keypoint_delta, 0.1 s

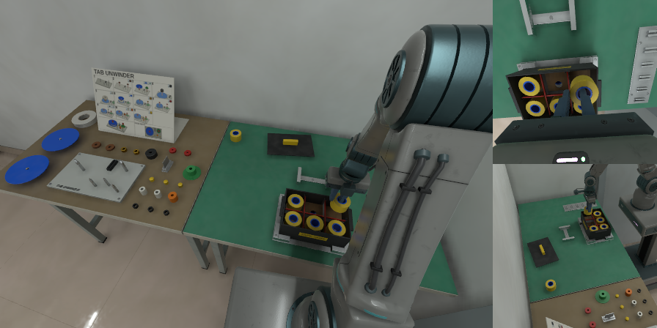R 293 621 385, 0 100 0, 97 0 -23, 19. Base. Camera 1570, 0 76 65, 100 0 0

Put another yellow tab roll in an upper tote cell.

R501508501504500499496500501
